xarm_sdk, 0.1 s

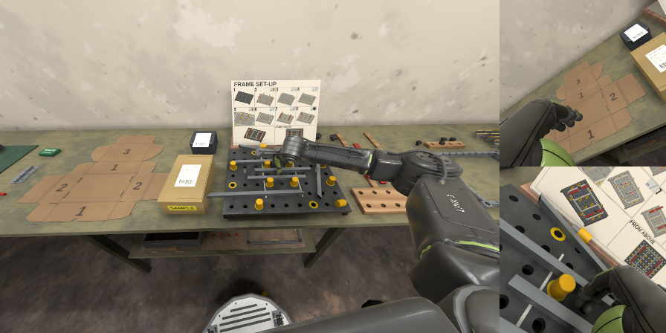R 576 -219 878, 2 -3 -100, 99 -16 2, 32, tips 15 24 124, 24 70 126, 6 70 125, -10 40 65, -21 39 58. L 303 431 1178, 0 0 -100, -100 0 0, 96, tips 15 12 123, 21 -106 124, 4 -106 125, -13 -107 122, -28 -104 102. Base. Head -10 45. Camera 102 -13 1390, 70 -12 -71, -18 -98 0
right.set_servo_cartesian([575.5, -218.6, 877.9, 178.9, 1.6, 80.9])
right.set_gripper_position(282)
right.move_thumb(14.8, 23.5, 124.3)
right.move_index(23.7, 70.4, 125.8)
right.move_middle(6.3, 70.4, 125.4)
right.move_ring(-10.0, 40.3, 64.8)
right.move_little(-21.2, 38.7, 58.1)
left.set_servo_cartesian([303.0, 431.3, 1178.0, 180.0, 0.0, -90.0])
left.set_gripper_position(850)
left.move_thumb(15.1, 12.0, 123.1)
left.move_index(21.1, -105.7, 124.2)
left.move_middle(4.0, -106.2, 125.3)
left.move_ring(-12.5, -106.9, 121.5)
left.move_little(-28.1, -104.4, 102.2)
base.move(0.0, 0.0, 0.0)
head.move(-10.1, 44.9)

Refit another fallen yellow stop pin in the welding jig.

right.set_servo_cartesian([575.4, -218.6, 898.8, 178.8, 1.6, 80.9])
right.set_gripper_position(280)
right.move_thumb(14.8, 22.9, 124.3)
right.move_index(23.8, 70.6, 125.9)
right.move_middle(6.3, 70.3, 125.3)
right.move_ring(-10.0, 40.2, 65.3)
right.move_little(-21.2, 38.5, 59.5)
left.set_servo_cartesian([302.9, 431.3, 1178.2, 179.9, 0.0, -90.0])
base.move(0.0, -0.2, 0.0)
head.move(-10.0, 44.9)
